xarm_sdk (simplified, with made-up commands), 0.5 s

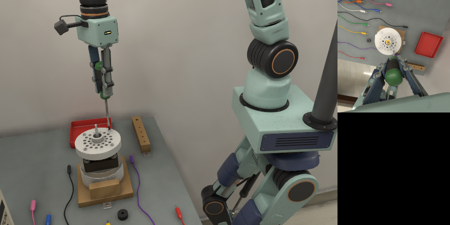R 504 74 295, 0 2 -100, 63 -78 -1, 26. Base. Camera 385 810 642, -6 -86 -51, -100 7 0
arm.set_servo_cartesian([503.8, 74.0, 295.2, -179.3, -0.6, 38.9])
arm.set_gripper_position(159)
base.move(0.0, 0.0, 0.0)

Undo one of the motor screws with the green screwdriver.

arm.set_servo_cartesian([501.5, 73.8, 292.3, -179.8, -0.5, 103.9])
arm.set_gripper_position(0)
base.move(0.1, -0.1, 0.0)
